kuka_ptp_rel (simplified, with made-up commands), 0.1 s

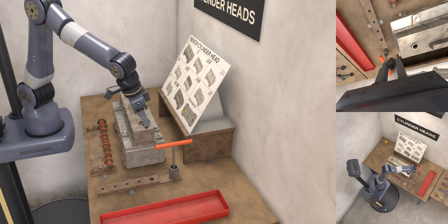R joints 44 27 85 13 56 131, 441 -305 222, 28 -1 -96, 1 100 0, 24. Torso joints 545. Base. Camera 261 -1239 793, 24 84 -49, 96 -28 -1

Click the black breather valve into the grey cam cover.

PTP_REL {A1 -2.33, A2 -2.01, A3 2.52, A4 -0.48, A5 -0.95, A6 2.42}
GRIP(12.4)
